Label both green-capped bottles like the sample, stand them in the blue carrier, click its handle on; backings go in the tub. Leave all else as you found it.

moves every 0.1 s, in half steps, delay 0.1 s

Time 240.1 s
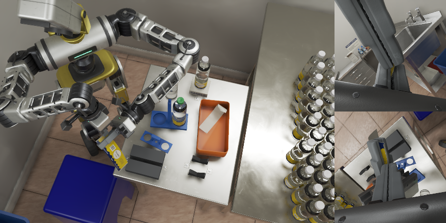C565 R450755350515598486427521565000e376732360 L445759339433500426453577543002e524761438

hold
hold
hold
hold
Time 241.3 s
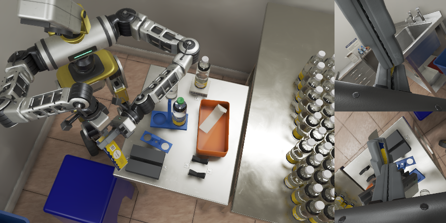C565 R450755350515598486427521565000e376732360 L445759339433500426453577543002e524761438

hold
hold
hold
hold
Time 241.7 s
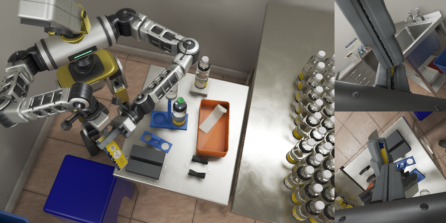C565 R450755350515598486427521565000e376732360 L445759339433500426453577543002e524761438

hold
hold
hold
hold
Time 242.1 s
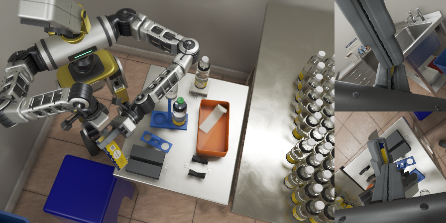C565 R450755350515598486427521565000e376732360 L445759339433500426453577543002e524761438

hold
hold
hold
hold
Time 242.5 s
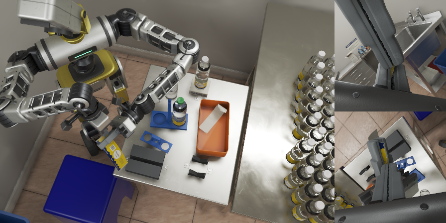C565 R450755350515598486427521565000e376732360 L445759339433500426453577543002e524761438

hold
hold
hold
hold
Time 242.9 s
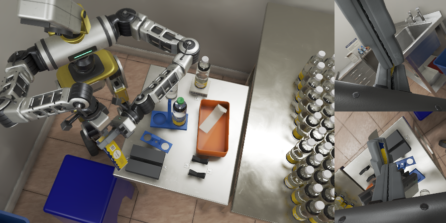C565 R450755350515598486427521565000e376732360 L445759339433500426453577543002e524761438

hold
hold
hold
hold
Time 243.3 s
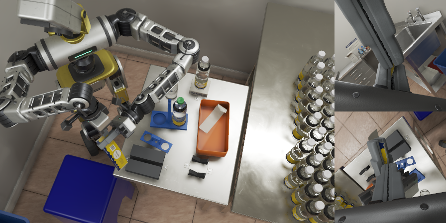C565 R450755350515598486427521565000e376732360 L445759339433500426453577543002e524761438

hold
hold
hold
hold
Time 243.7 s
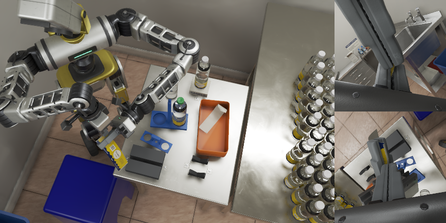C565 R450755350515598486427521565000e376732360 L445759339433500426453577543002e524761438

hold
hold
hold
hold
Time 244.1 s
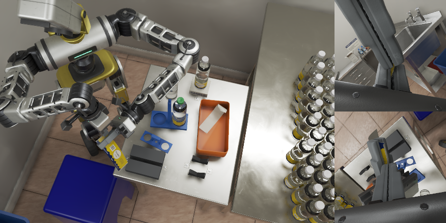C565 R450755350515598486427521565000e376732360 L445759339433500426453577543002e524761438

hold
hold
hold
hold
